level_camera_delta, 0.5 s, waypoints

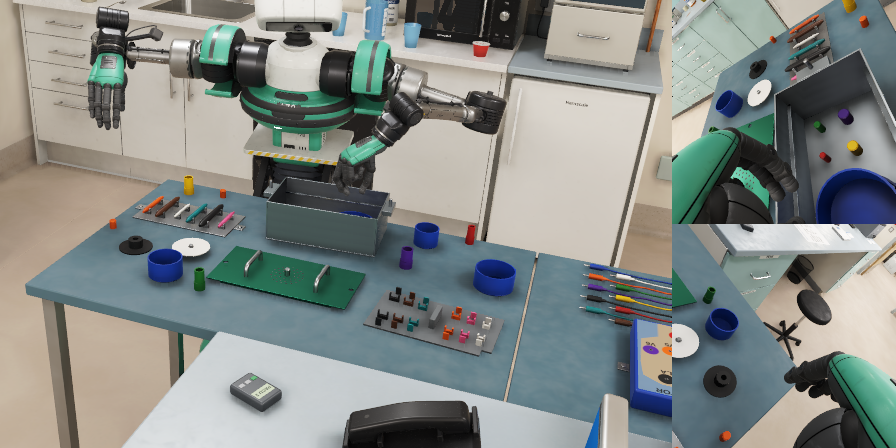R -468 633 1765, 1 100 0, 7 0 -100, 96, tips 15 -12 123, 21 106 124, 4 106 125, -13 107 122, -28 104 102. L 87 754 1694, 2 100 -4, 100 -2 9, 20, tips 15 -29 124, 23 -65 125, 6 -65 125, -9 -40 64, -21 -39 57. Base. Camera 1750, 3 45 89, 100 -6 0

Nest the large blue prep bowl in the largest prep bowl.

R500500500t500500500r500500500 L653530396502440502501t500501500i500500500m500500500r500500501l500500502 B500500500
